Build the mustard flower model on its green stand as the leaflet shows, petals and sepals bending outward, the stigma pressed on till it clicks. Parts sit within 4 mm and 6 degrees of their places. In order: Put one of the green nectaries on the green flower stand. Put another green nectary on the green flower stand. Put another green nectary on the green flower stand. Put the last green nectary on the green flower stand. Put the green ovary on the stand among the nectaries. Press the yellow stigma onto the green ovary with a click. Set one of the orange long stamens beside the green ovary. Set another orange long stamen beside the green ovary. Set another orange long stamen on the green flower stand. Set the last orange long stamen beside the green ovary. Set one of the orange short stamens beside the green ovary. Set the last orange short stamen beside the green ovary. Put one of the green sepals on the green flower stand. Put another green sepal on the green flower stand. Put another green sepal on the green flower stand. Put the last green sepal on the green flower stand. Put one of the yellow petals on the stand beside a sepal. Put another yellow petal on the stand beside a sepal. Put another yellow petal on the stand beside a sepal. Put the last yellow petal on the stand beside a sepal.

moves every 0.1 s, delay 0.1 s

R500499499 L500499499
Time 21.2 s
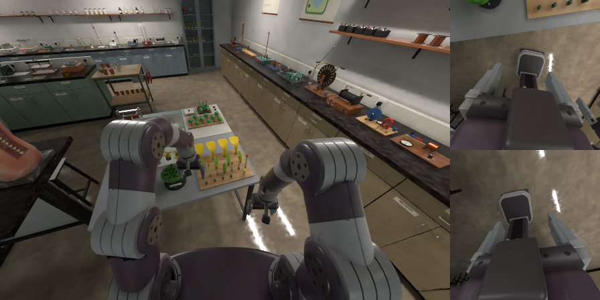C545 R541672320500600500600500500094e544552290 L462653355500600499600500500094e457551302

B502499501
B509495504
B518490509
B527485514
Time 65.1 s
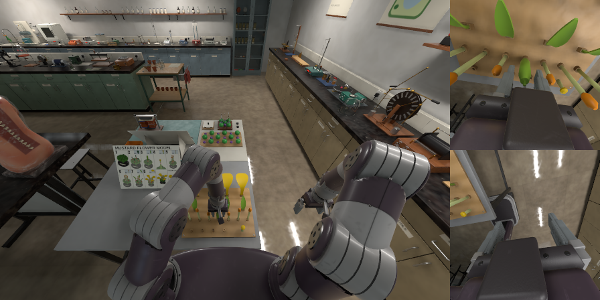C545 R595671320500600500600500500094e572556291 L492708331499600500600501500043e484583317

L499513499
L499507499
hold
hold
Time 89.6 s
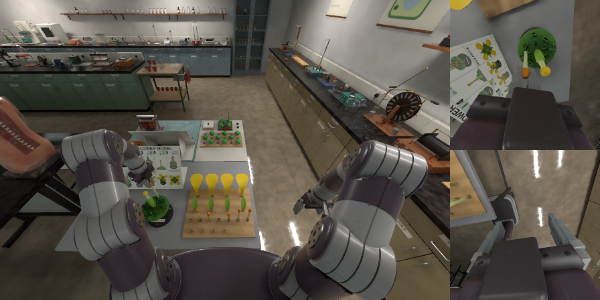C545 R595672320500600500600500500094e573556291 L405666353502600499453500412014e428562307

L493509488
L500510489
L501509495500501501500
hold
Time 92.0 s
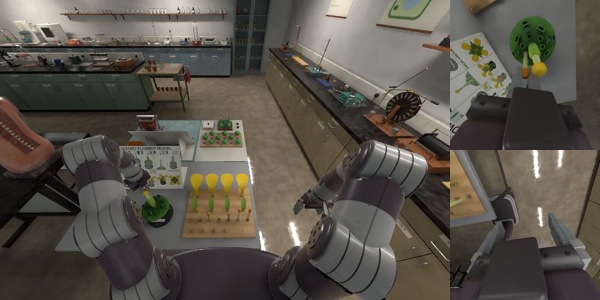C545 R595672320500600500600500500094e573556291 L400676350501600499447500415014e423567309

hold
L500499499
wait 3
L500499499500500500510
L500499499500500500507
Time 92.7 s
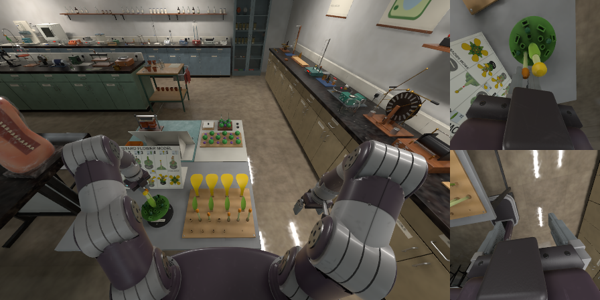C545 R595672320500600500600500500094e573556291 L400676350501600499447500415014e423567309

hold
hold
hold
hold
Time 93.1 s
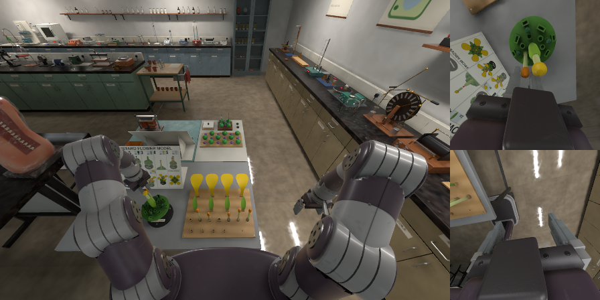C545 R595672320500600500600500500094e573556291 L400676350501600499447500415021e423567309

hold
hold
hold
L501487499
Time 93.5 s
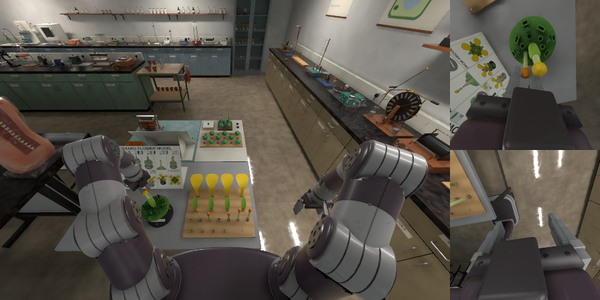C545 R595672320500600500600500500094e573556291 L400676350501600499447500415021e423567309

L502475499
L506465497
L514462495
L529469491
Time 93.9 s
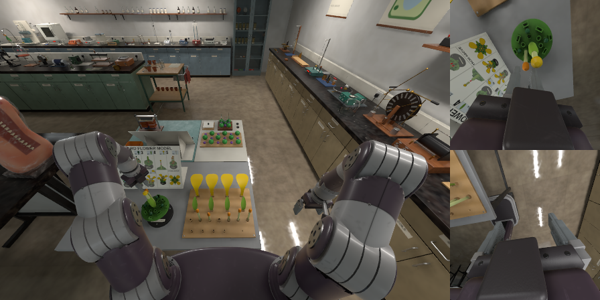C545 R595672320500600500600500500094e573556291 L402665349501600500447500415021e425562305

L543482487500499500503
L554497485500494500500
L561507483500488499509
L562516482499483499500
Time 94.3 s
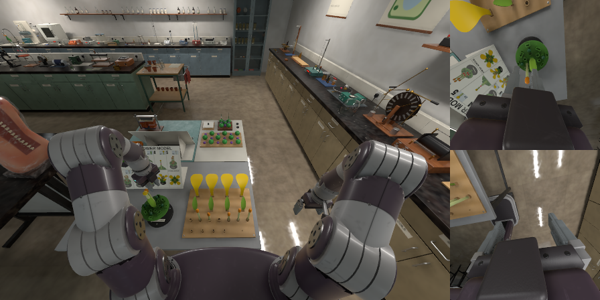C545 R595672321500600500600500500094e573556291 L421660344500600500452500412031e436553299

L561522482499480499500
L559527483500478499500
L557531483500478499500
L553536484500480499500
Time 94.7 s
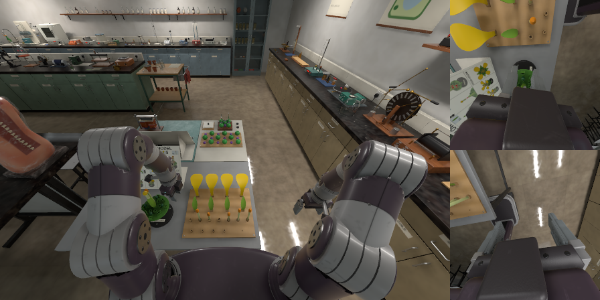C545 R595672321500600500600500500094e572556291 L446670337499600500480499402030e448553300

L546538486501484499500
L532536490501490499500
L517531494
L506522497500499498500
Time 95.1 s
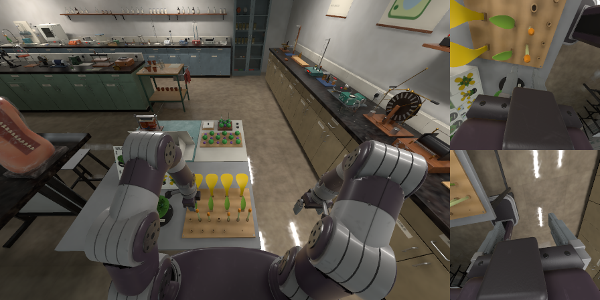C545 R595672321500600500600500500094e572556291 L462685332498600500500500400030e459561308

L501514497
hold
L500501499
L500500499
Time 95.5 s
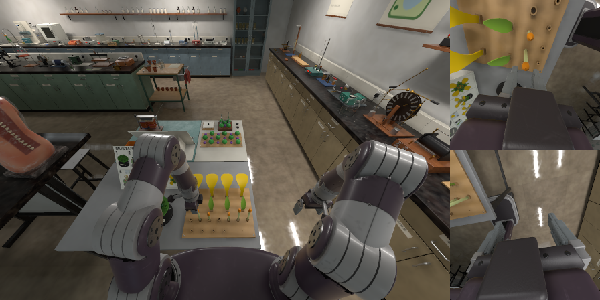C545 R595672320500600500600500500094e572556291 L464691332500600499500499400030e460566312

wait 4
L499499499
hold
hold
L499500499
hold
hold
